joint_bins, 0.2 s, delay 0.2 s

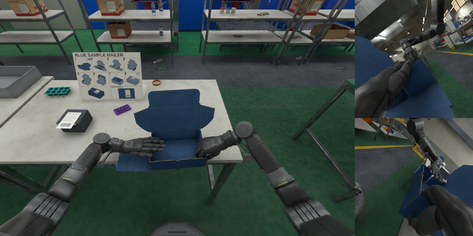R joints 23 26 -24 87 80 -84 -73, 404 -123 828, -1 22 -98, -8 97 22, 6, tips 16 39 122, 21 59 124, 5 61 124, -12 60 122, -28 62 110. L joints 26 27 -27 61 111 -81 -95, 421 132 807, -7 -61 -79, -5 79 -61, 27, tips 51 -105 75, 27 -144 97, 4 -150 106, -17 -144 97, -40 -122 86. Torso joints 354. Base. Head 0 46. Camera 72 -1 1447, 69 0 -72, 0 -100 0

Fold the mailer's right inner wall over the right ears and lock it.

128 128 128 128 128 128 128 1 128 130 127 128 126 127 128 127 128 128 126 128 128 129 128 128 128 128 128 128 128 128 83 130 129 128 128 128 128 128 128 128 128 128 128 129 127 127 128 128 128 128 128 128
